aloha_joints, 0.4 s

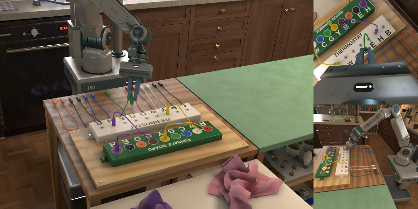R joints -140 -35 -121 101 -70 53 83, 654 -49 110, 46 -30 -84, -54 -84 1, 11. Torso joints 413. Base. Camera 1795 -504 770, -79 38 -49, 41 91 5
[-2.438, -0.602, -2.116, 1.767, -1.228, 0.930, 1.440, 0.10, 0.413, 0.000, 0.000, 0.000]

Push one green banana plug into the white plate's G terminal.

[-2.485, -0.750, -2.091, 1.690, -1.392, 0.996, 1.522, 0.00, 0.413, 0.000, 0.000, -0.001]
